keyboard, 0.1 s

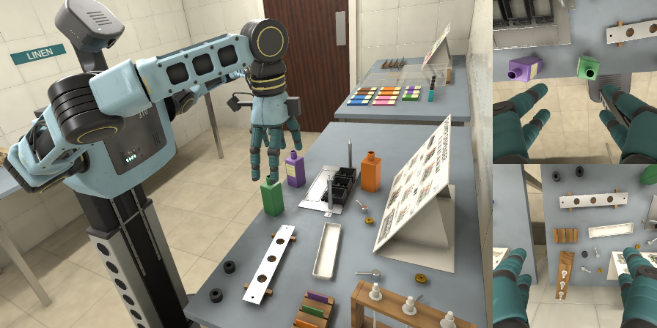R 17 283 551, 0 100 0, 47 0 88, 112, tips 19 -66 131, 19 66 131, -19 66 131, -19 -66 131. L 6 405 952, 0 100 1, -57 0 -82, 65, tips 19 41 132, 19 -41 132, -19 -41 132, -19 41 132. Base. Camera 686, -8 46 89, 99 17 0

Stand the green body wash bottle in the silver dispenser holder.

L> a1 f11 s3 e1 z4 ring 0 -2 -1
